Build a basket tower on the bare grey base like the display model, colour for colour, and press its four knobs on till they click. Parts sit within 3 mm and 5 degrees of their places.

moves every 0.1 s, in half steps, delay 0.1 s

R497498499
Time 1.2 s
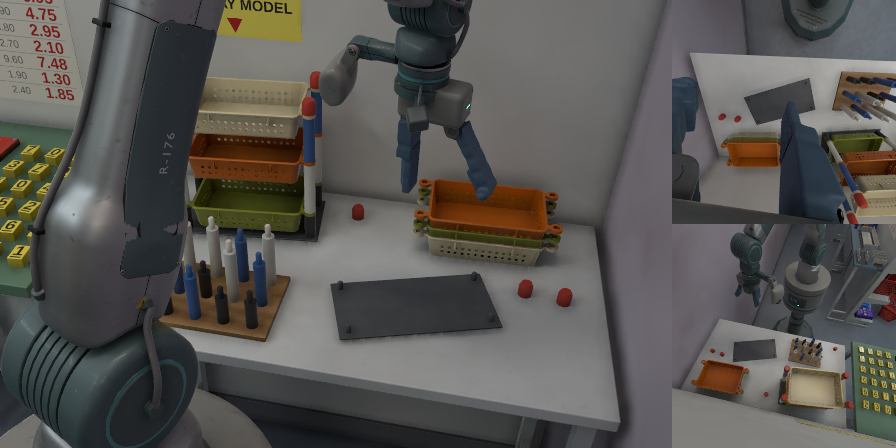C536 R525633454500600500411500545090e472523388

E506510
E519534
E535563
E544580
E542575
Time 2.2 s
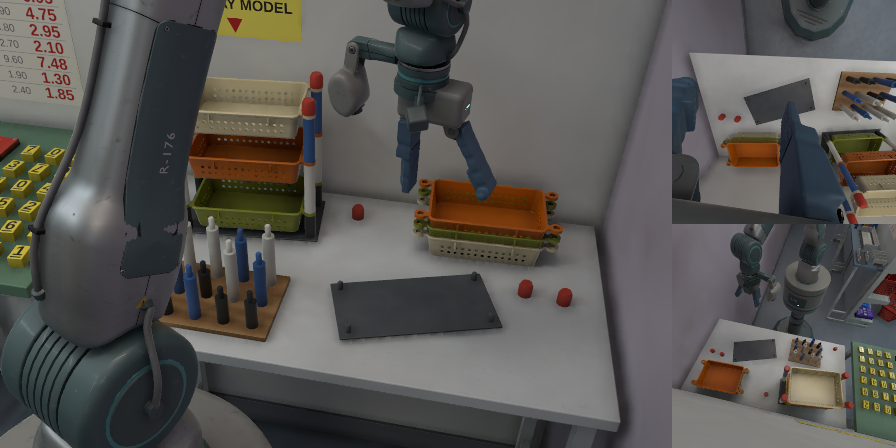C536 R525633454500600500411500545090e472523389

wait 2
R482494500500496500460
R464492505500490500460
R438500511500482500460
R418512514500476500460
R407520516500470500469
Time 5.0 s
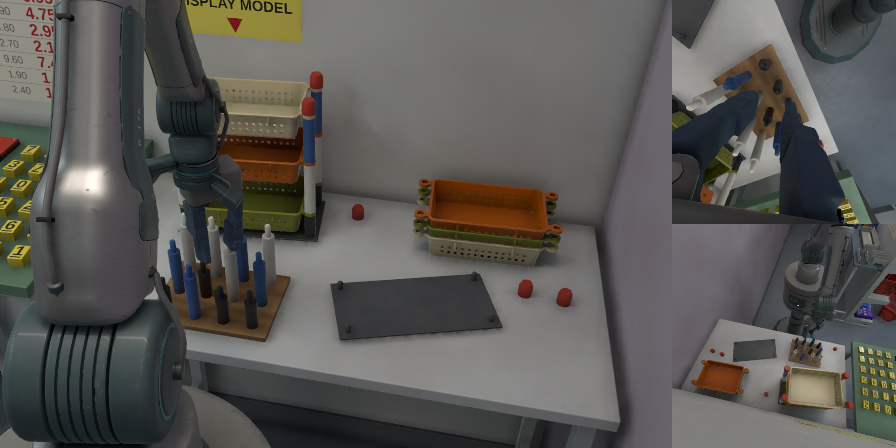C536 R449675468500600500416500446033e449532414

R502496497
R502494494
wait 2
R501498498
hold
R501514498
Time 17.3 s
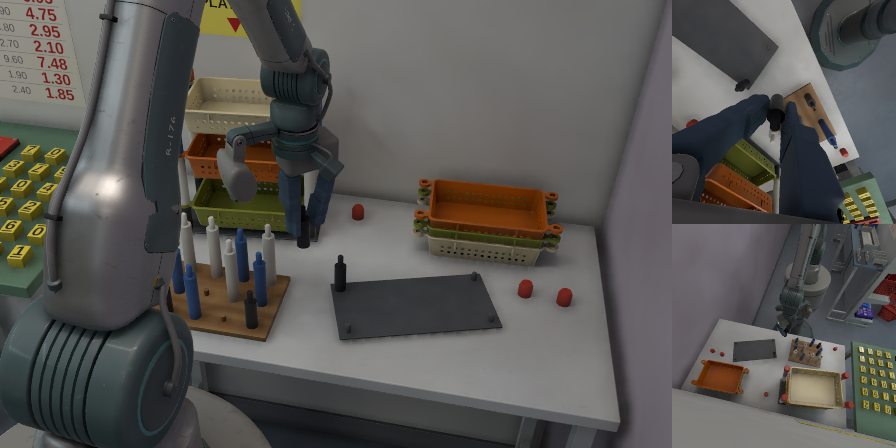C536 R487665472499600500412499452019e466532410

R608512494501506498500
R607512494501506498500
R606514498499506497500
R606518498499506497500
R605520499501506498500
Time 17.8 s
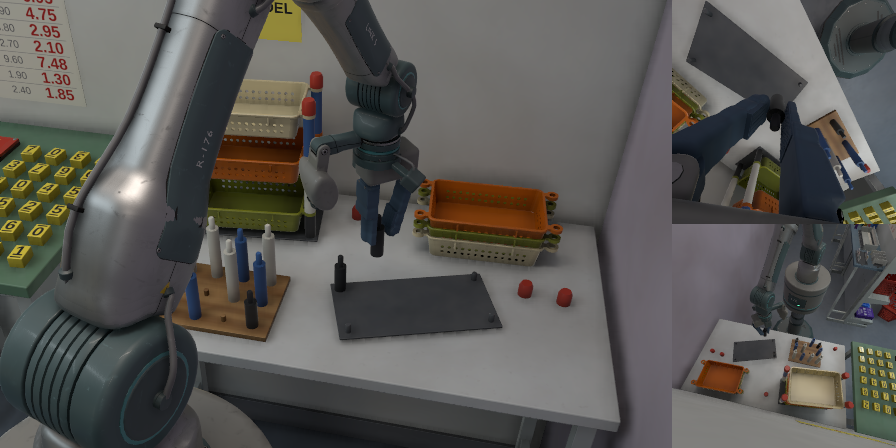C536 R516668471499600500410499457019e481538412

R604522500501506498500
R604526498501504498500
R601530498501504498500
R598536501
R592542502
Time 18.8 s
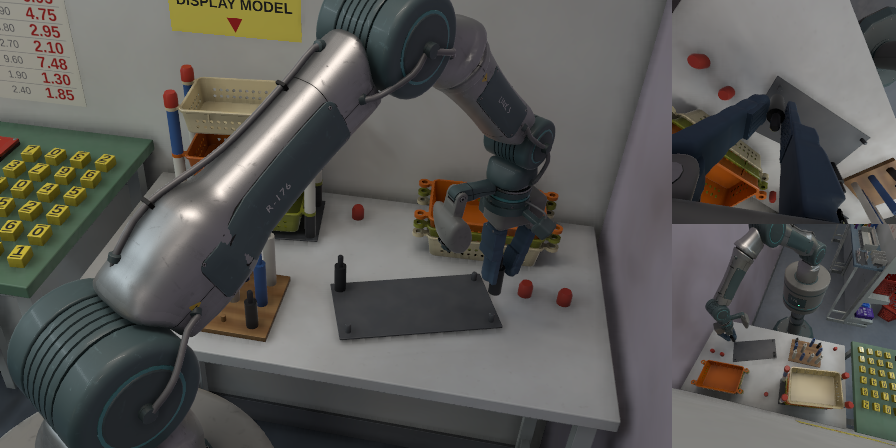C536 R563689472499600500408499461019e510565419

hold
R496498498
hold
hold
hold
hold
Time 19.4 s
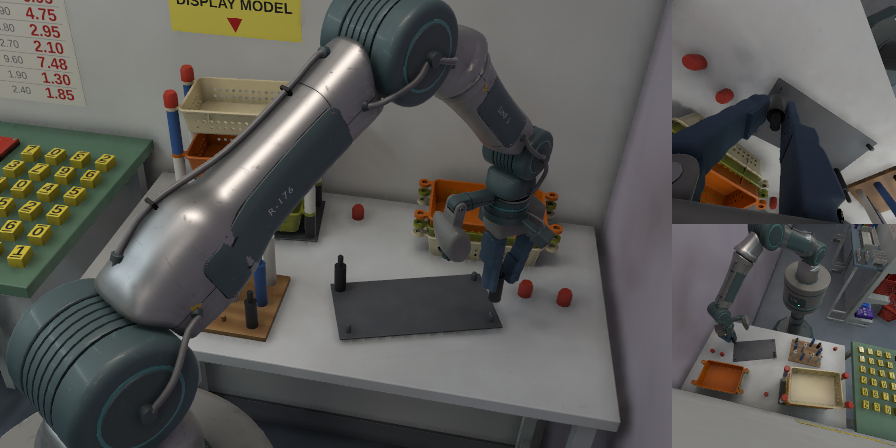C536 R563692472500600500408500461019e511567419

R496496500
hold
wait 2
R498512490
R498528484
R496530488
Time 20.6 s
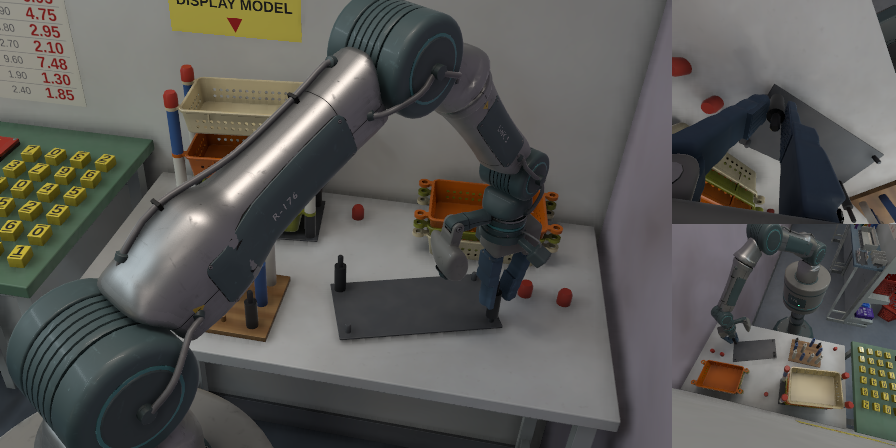C536 R562700470500600500408500461019e513571420

R498510499
hold
hold
R496500498500500500510
R496498498
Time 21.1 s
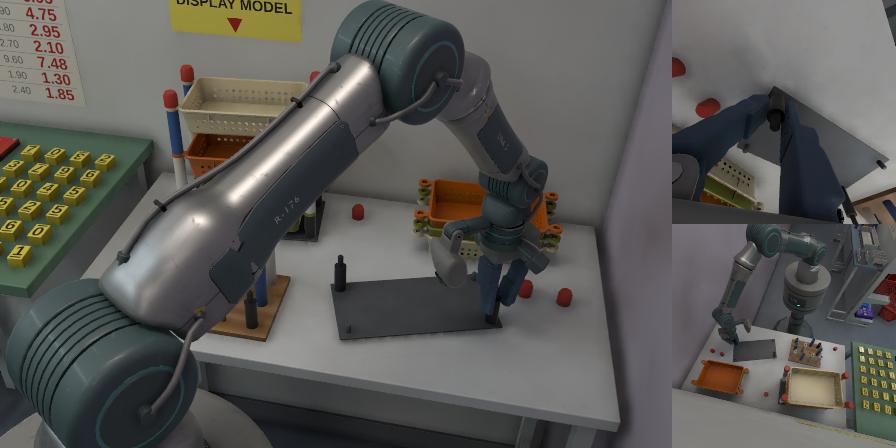C536 R563703470500600500408500461019e513573421

hold
hold
hold
hold
hold
R496474498
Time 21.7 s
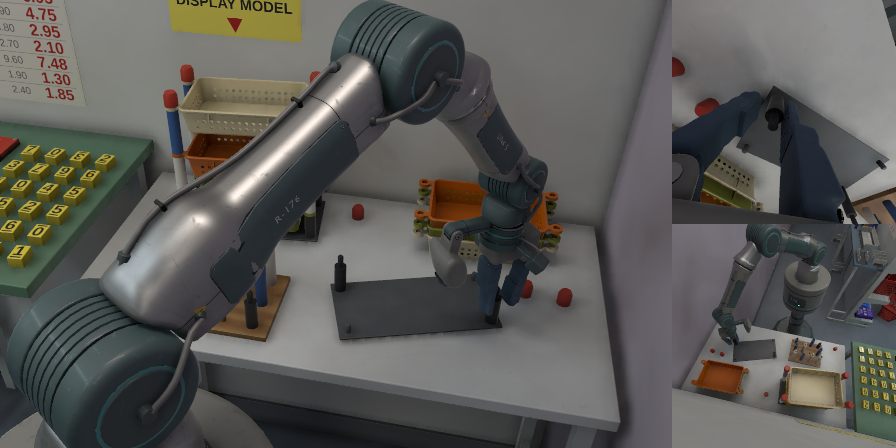C536 R562703470500600500408500461030e513573421

R494452498500500500504
R494434498
R490432498
R470436498
R447446497
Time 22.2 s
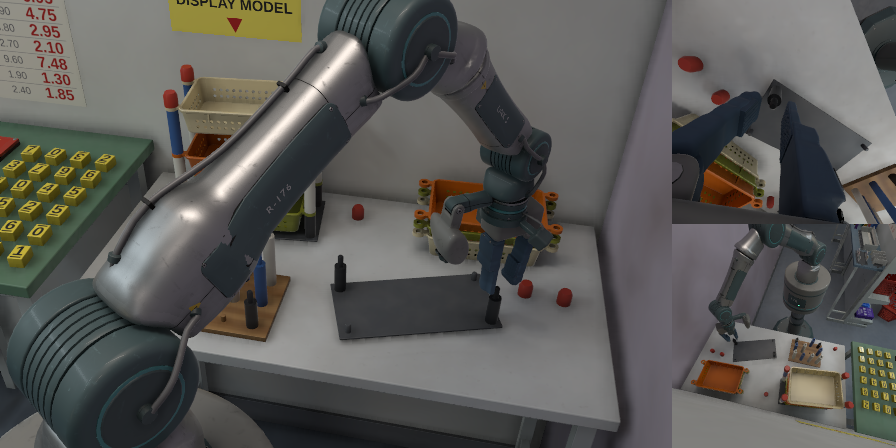C536 R561689470500600500408500461030e510565418

R419454497
R402458496
R389462495
R388468494500500500500
R388472494
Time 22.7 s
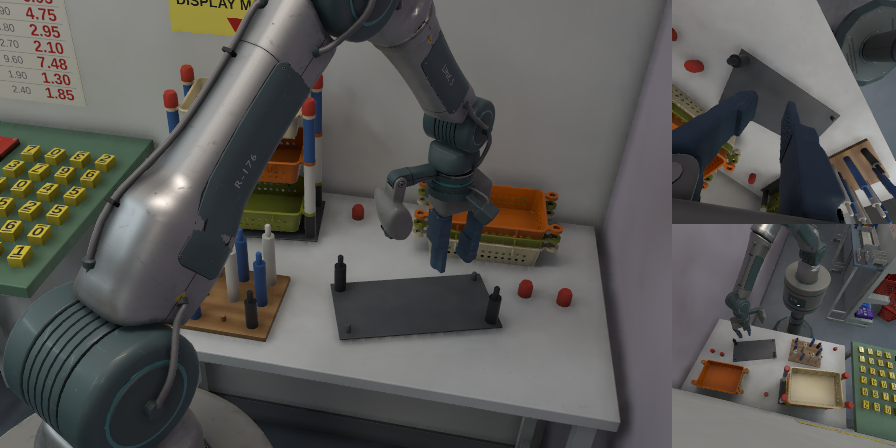C536 R537678469500600500408500461034e496549415

R388476494
R387478496
R385480495
R386482494
R386484494
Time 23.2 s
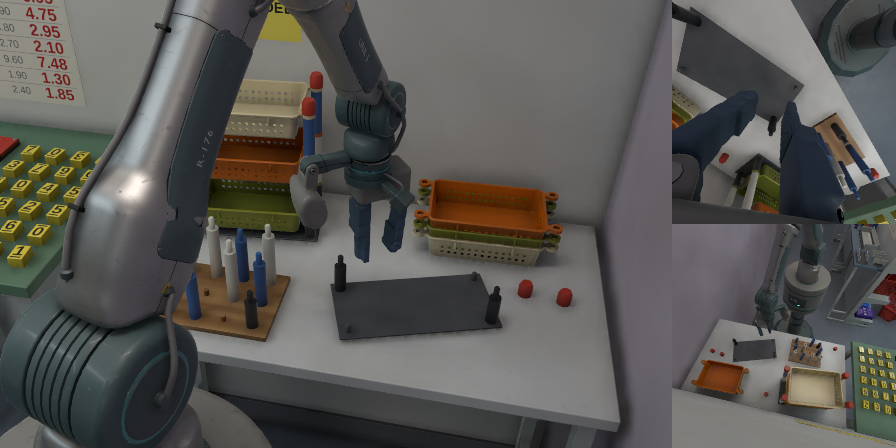C536 R508673468501600500408501461034e479537412

R387486496
R387488496
R386492494
R388496494
R400502495
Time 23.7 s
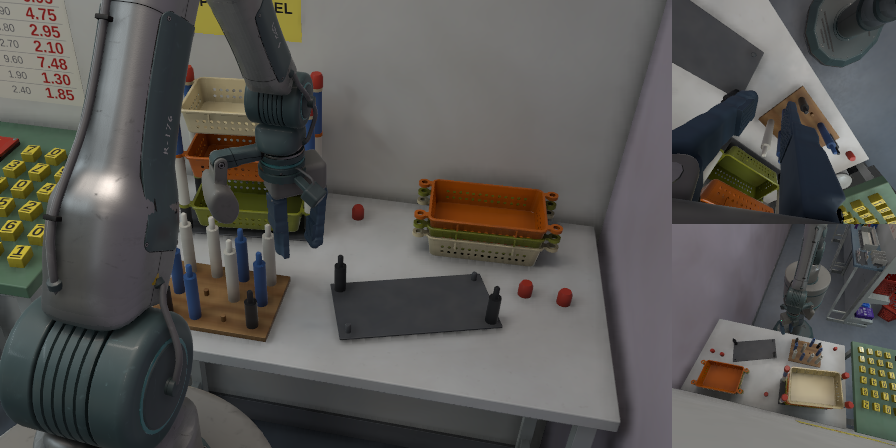C536 R477670466501600500408501461034e463531410

R417508496
R447516497
R473520497
R492514499
R499504497
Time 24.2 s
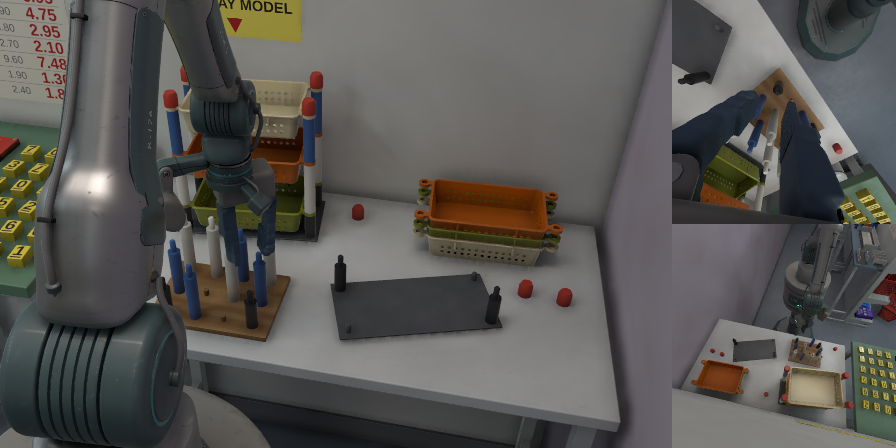C536 R462674466501600500408501461034e455531411

hold
hold
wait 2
R503498499
R503498497
hold
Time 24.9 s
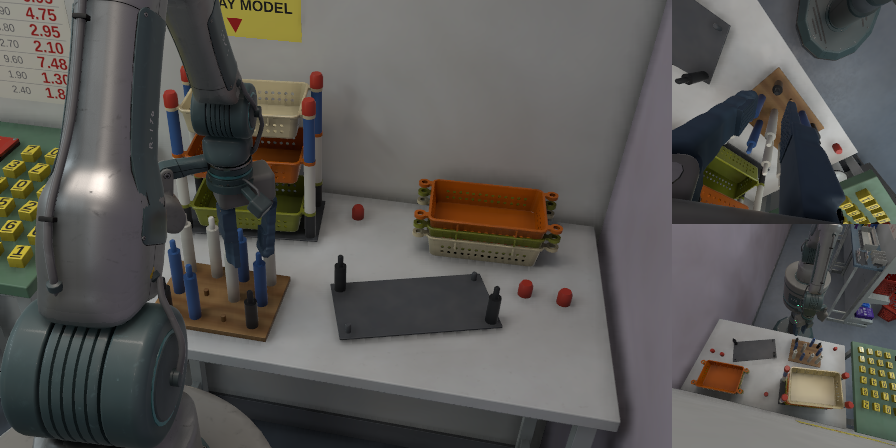C536 R462674466500600500408500461034e455531412

hold
hold
R501526498
R501556498
R501584498
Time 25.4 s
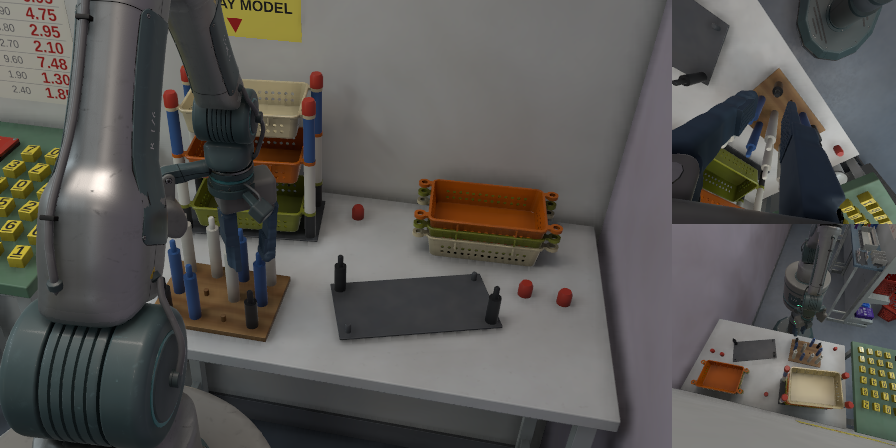C536 R462678465500600500408500461034e455532414

R501594498
R502586496
R501566498
R501540498
R501520498500500500477
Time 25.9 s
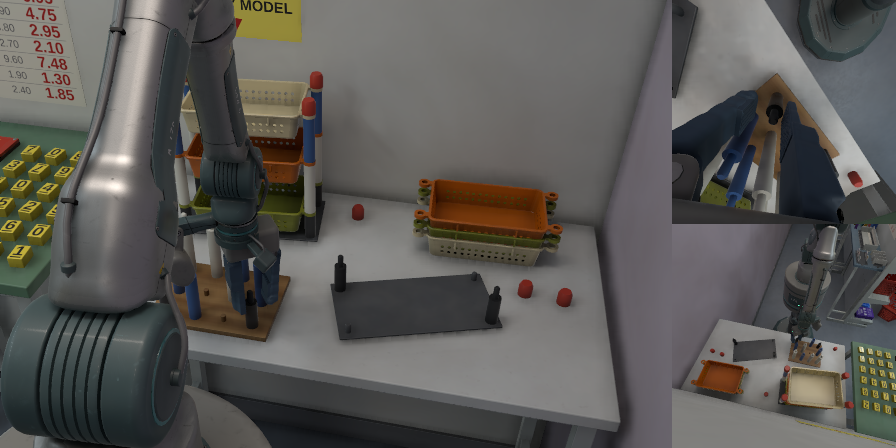C536 R462700466500600500408500461034e458546430

R503506499
hold
R503496497
hold
hold
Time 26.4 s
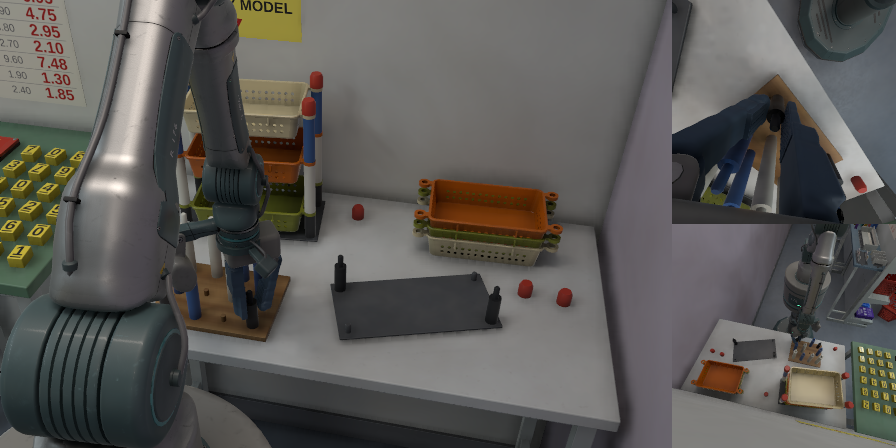C536 R463702466500600500408500461019e458548432

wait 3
R501482498
R503464499500502500500
R516456498500508500500
R536460497500516500500
R560466500500526500500
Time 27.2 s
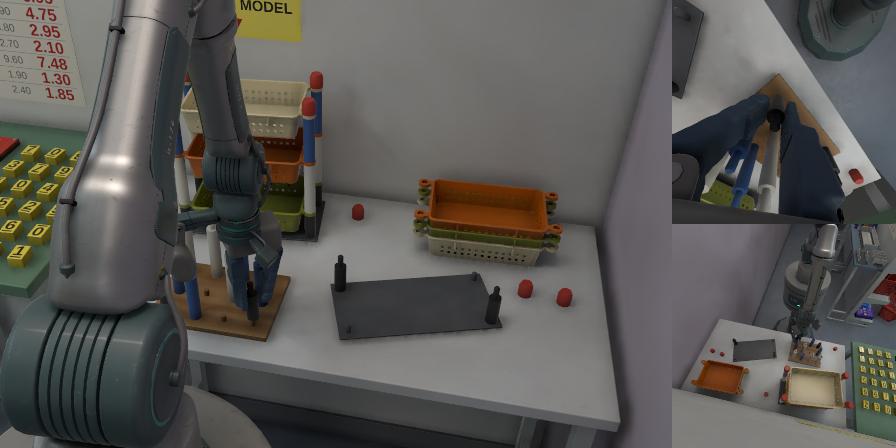C536 R464696466500600500407500464019e458544428

R578470502500534500500
R585476499500536500500
R586482498500538498500
R587486498500538498500
R586488500500536498500
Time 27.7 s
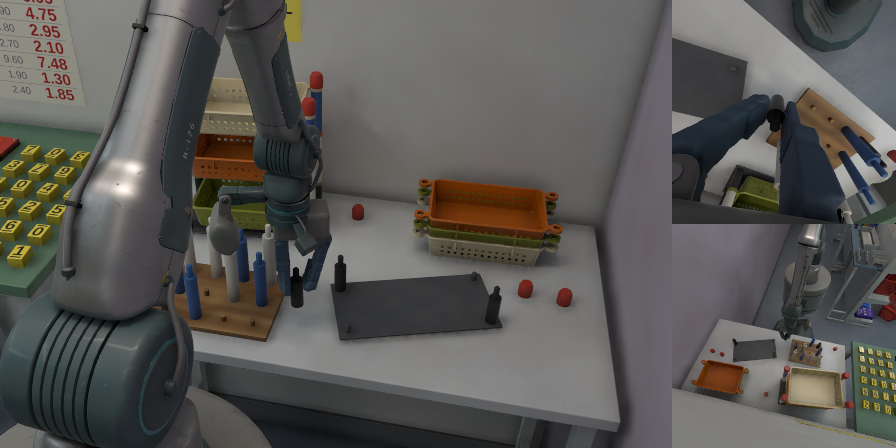C536 R483689466499600500400499493019e469541422

R580496500500532498500
R570502499500528498500
R546512500500518498500
R520520498500508498500
R504514499
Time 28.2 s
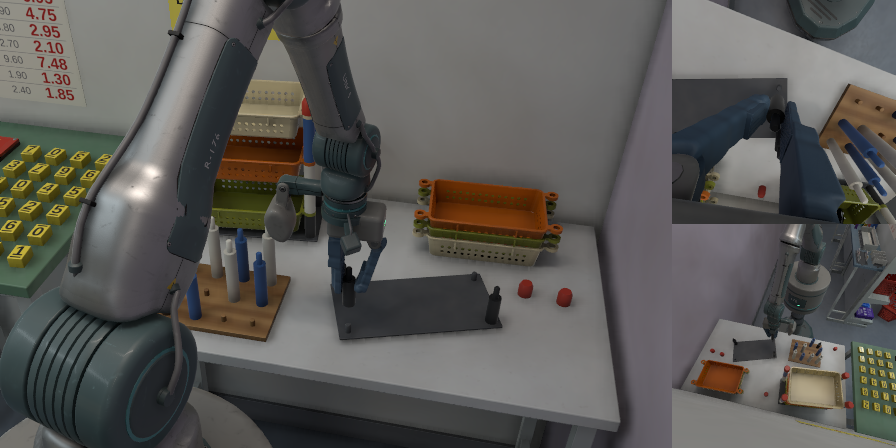C536 R503689467500600500402500520019e480545421

hold
R498498498502500500500
hold
R500498498
R499500496
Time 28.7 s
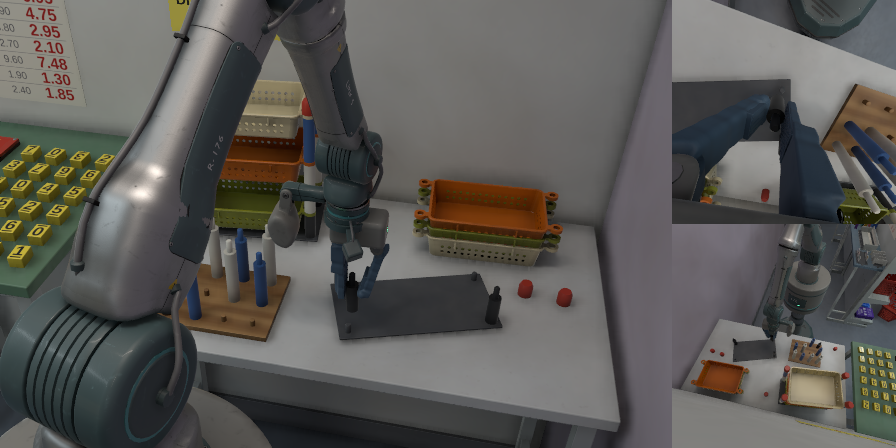C536 R503692467500600500402500521019e481546422

R494512491498500502500
R490526484499500504500
R493528487
R496522493
R498520498
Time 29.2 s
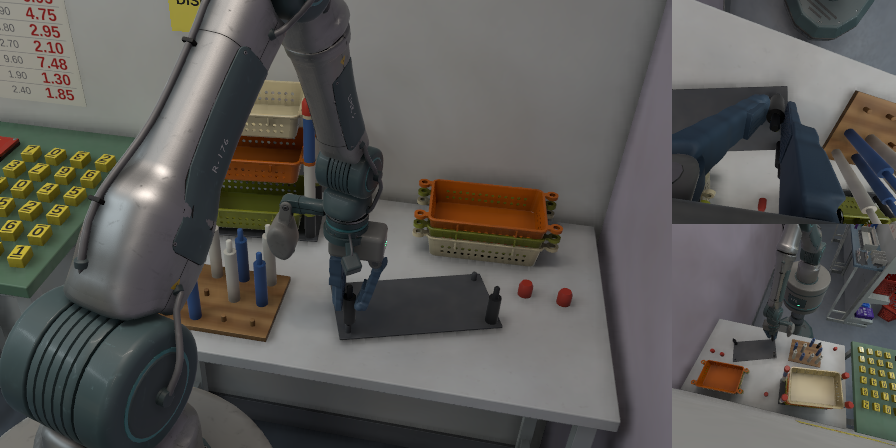C536 R502697465498600500402499521019e482548424

R500522498
R500522500
R500520498
R500510498
R500502498
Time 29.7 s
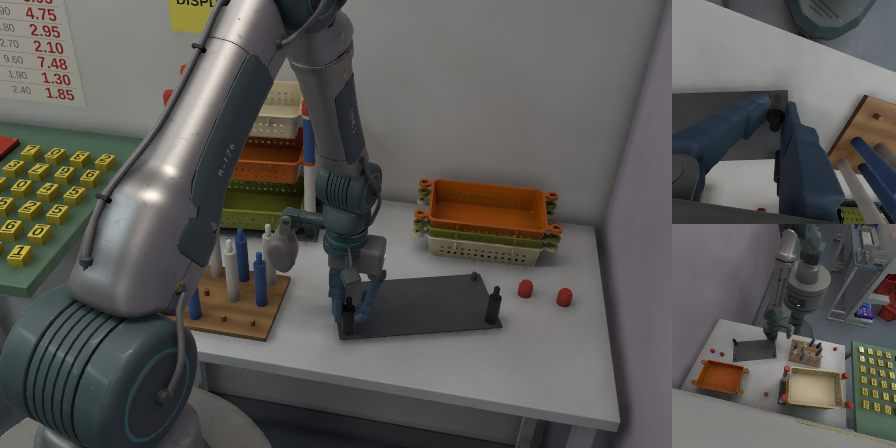C536 R502703465498600500402499521019e484553427

hold
hold
R498500498500500500510
R498498498
hold
hold
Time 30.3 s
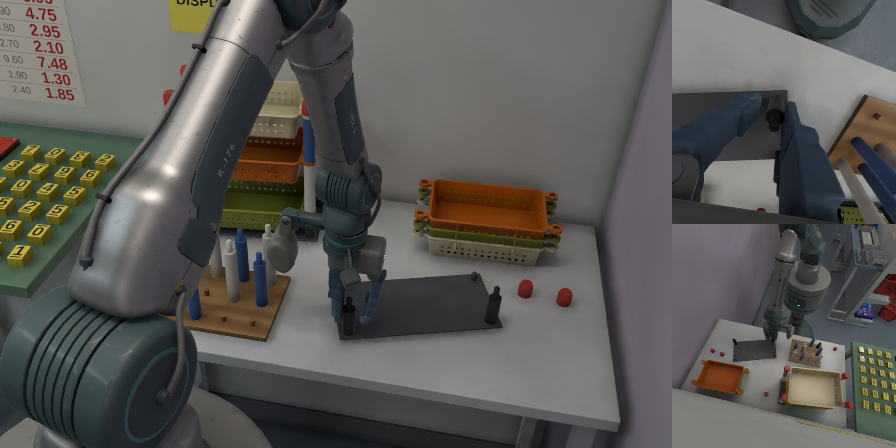C536 R502703465498600500402498521030e484553427

R500496498
hold
hold
R498478498
R496454499500502500504
R496432499
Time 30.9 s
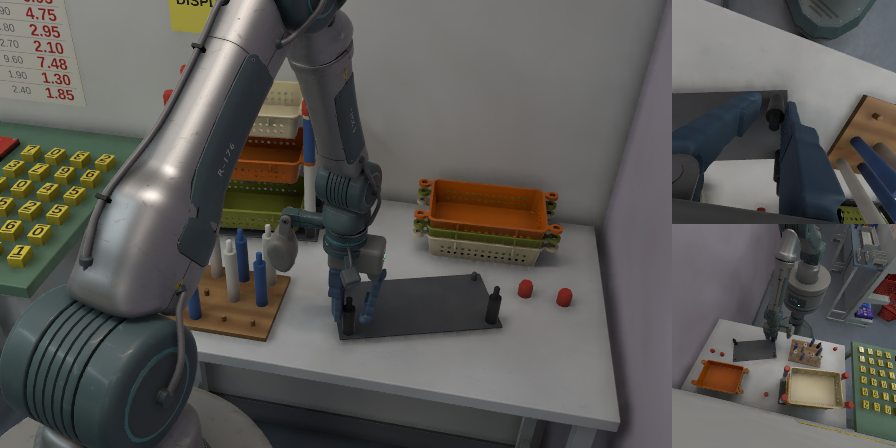C536 R502701465498600500402498521030e484552426

R494422499500506500500
R476422503502514498500
R456428506501522496500
R432436510500530494500
R416444515502534493500
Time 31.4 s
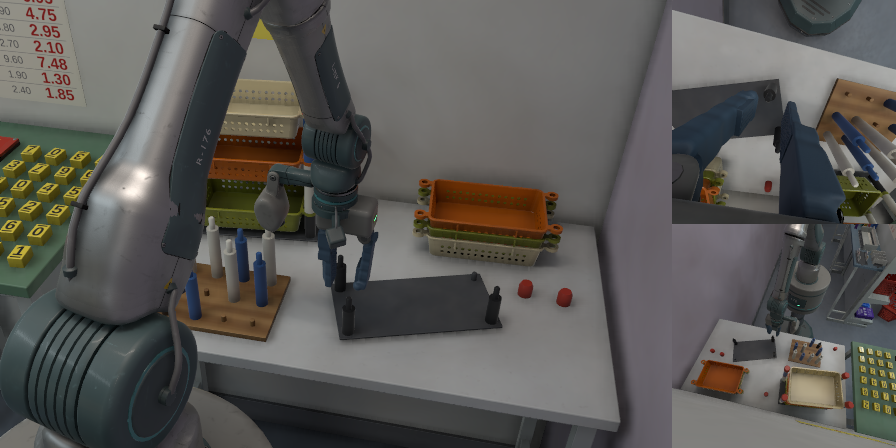C536 R497682466500600501405500531034e475539417

R407456515504536494500
R408466515505538496500
R408474515504538495500
R407478515504536495500
R408484515505536496500
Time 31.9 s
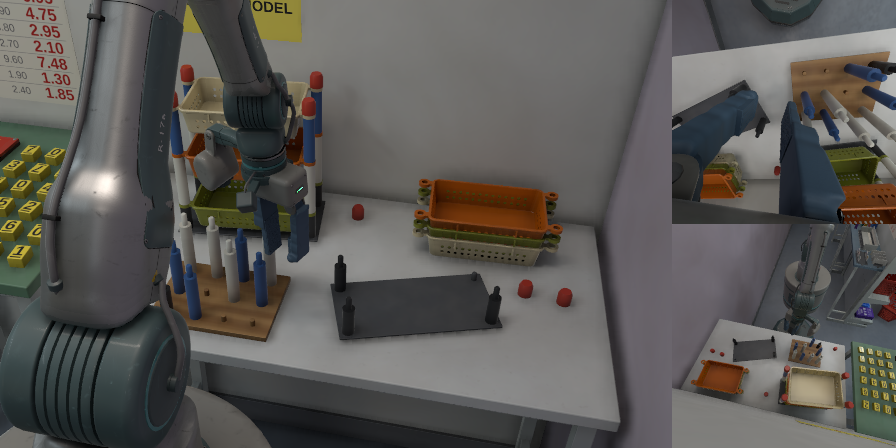C536 R474672470507600503420504560034e458531412

R408486516506538495500
R405492515507538496500
R402496515508538497500
R401504515508536496500
R404510516508534495500
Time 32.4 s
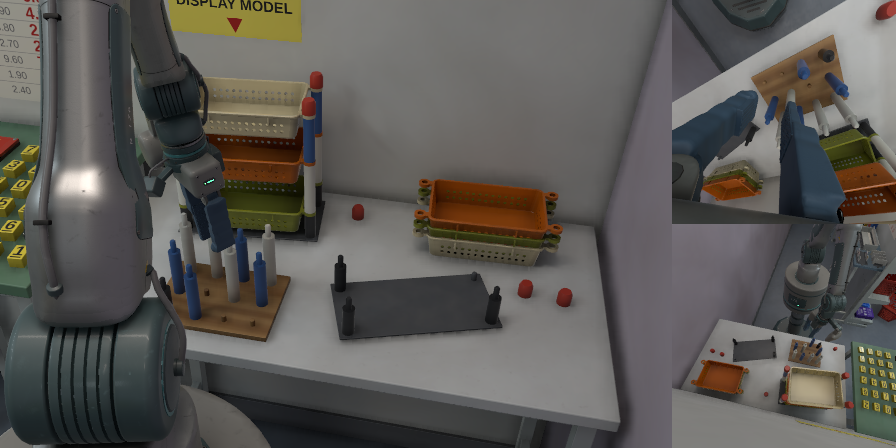C536 R448669474514599504446504584034e444531412

R417522513506530497500
R435532511507524499500
R462536504504516500500
R485530501504510501500
R497518497
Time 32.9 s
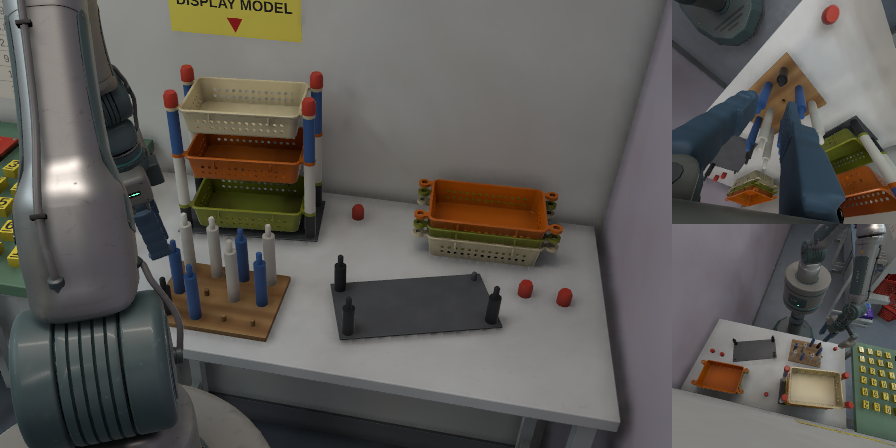C536 R428676478519598505468501595034e431537418

hold
hold
hold
R501520498
R503546499
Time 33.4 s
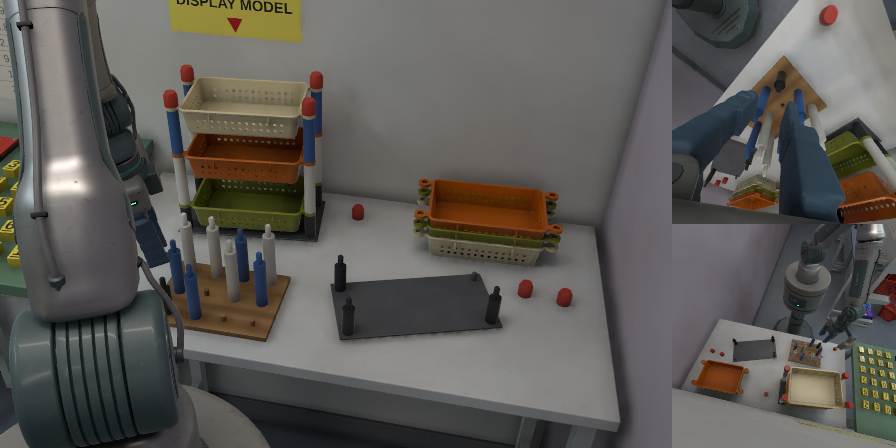C536 R428679478518598506469500595034e431538420

R503570499
R501578498500500500500
R501570498
R501554498
R501534496
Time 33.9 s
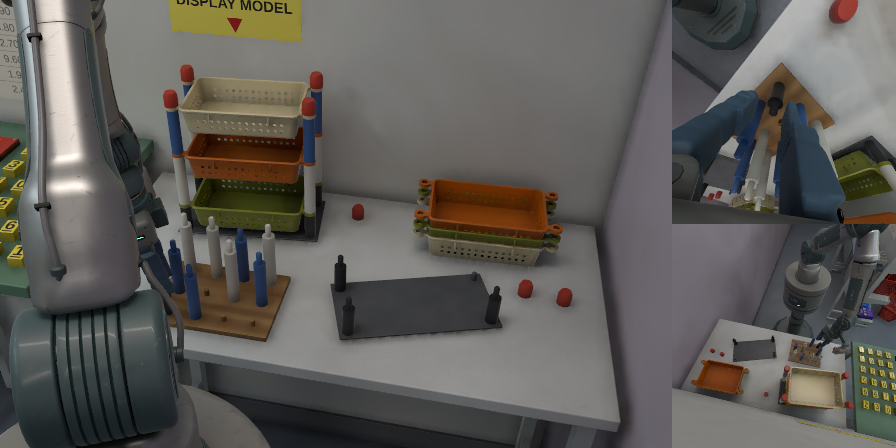C536 R428696478518598505469500595034e428549431

R502518494502500501477
hold
R502498494
hold
hold
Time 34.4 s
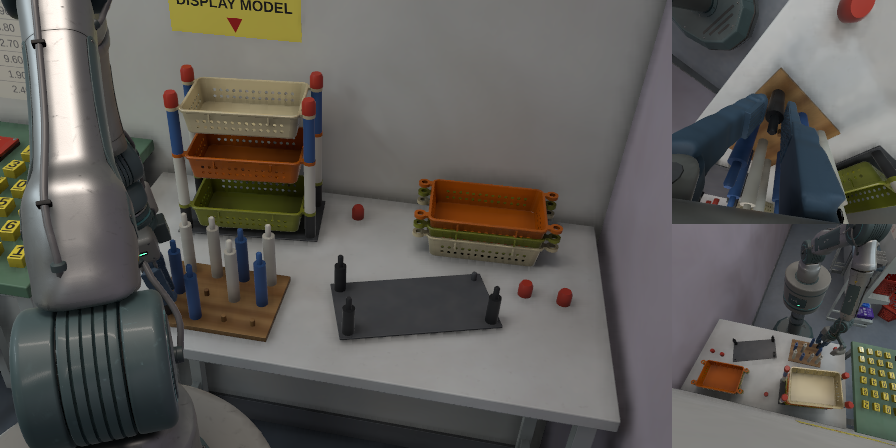C536 R428701477518598506469500595020e427552434

R501498498
hold
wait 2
R501478496
R501454496
R501424496
